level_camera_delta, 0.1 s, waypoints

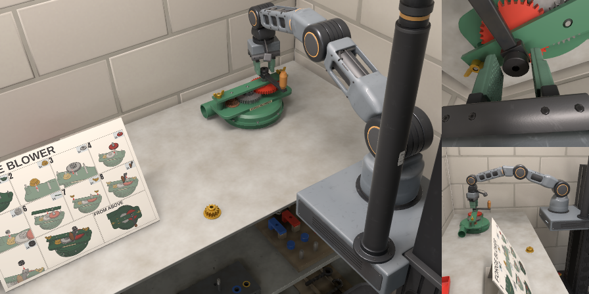R 84 856 1498, 1 100 1, -97 1 -24, 37. Base. Camera 1015, -4 62 78, 100 7 0

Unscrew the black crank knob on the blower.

R500501499500533500500 B500500500
